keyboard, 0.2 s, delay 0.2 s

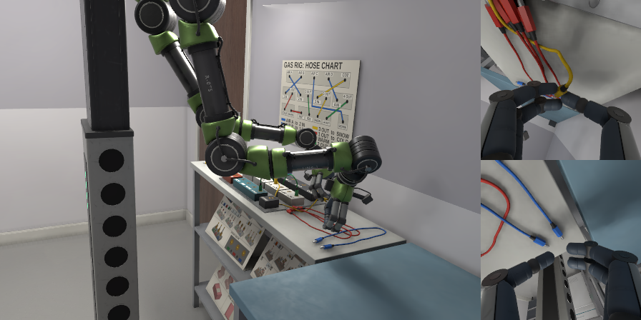R 254 425 951, -28 95 -12, -2 -13 -99, 16, tips 0 -17 130, 12 16 130, -12 16 131. L 311 434 1201, 6 77 -63, 84 30 44, 0, tips 0 9 128, 12 -12 131, -12 -4 128. Base. Camera 1334, 1 24 97, 100 -3 0

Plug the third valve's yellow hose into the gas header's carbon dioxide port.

L> a5 r14 w13 k7 q8 j3 x1 thumb 0 -4 -1 index 0 3 -2 middle 0 3 -1
